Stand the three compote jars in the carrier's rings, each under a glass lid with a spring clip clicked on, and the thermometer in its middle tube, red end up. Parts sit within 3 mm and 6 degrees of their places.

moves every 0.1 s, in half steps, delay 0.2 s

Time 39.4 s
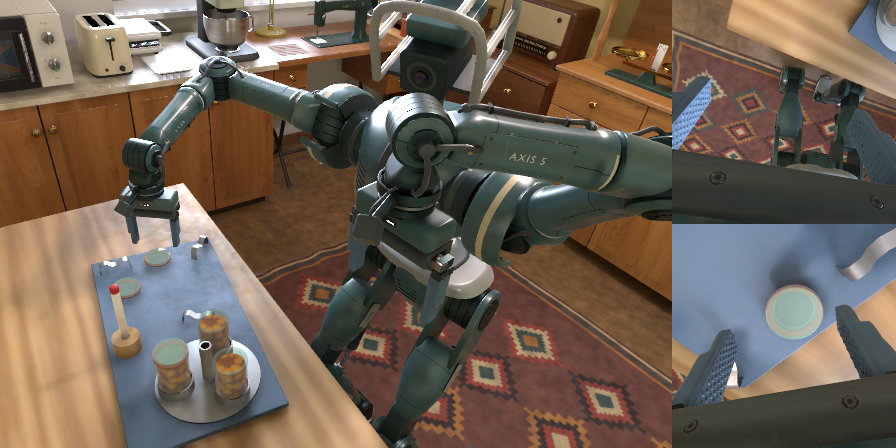C536 R409690482500600500400500502079e435617550 L523610370499600500431499572110e597569378

R500514500
hold
hold
hold
R502512500
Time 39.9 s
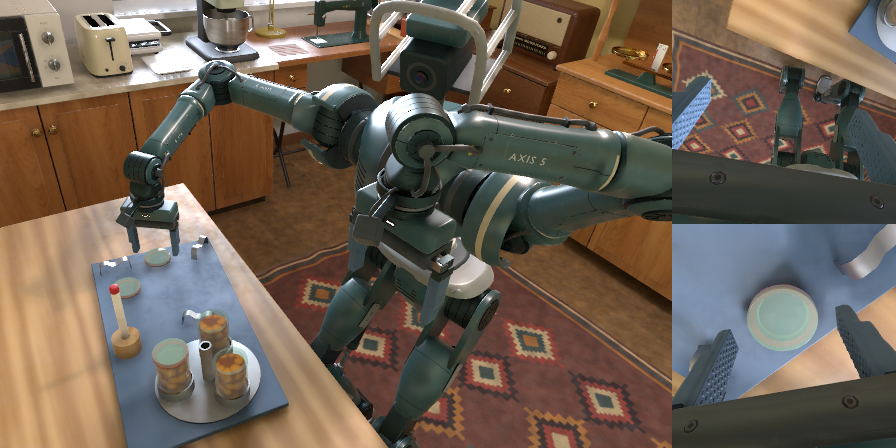C536 R408696483500600500400500502079e435618549 L523610370499600500431499572110e596569378

R502522500
R502526500
R500520500
R500512500
hold
hold
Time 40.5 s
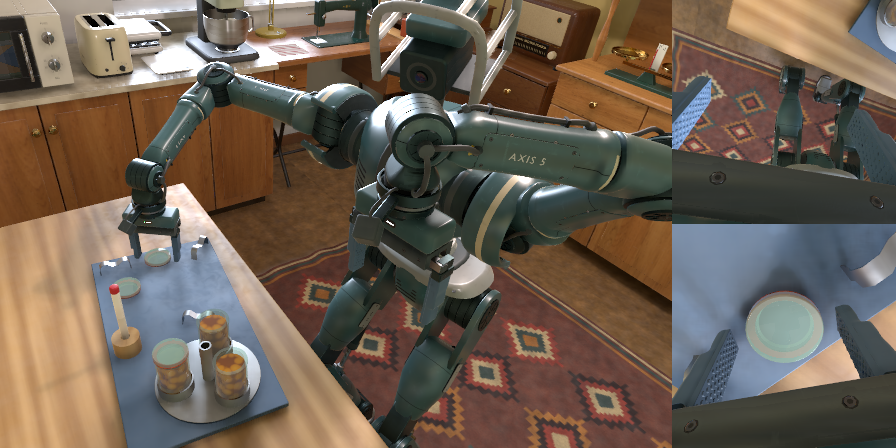C536 R408701483500600500400500502079e434619548 L523610370499600500431499572110e596569378

R500500500500500500474
hold
hold
hold
hold
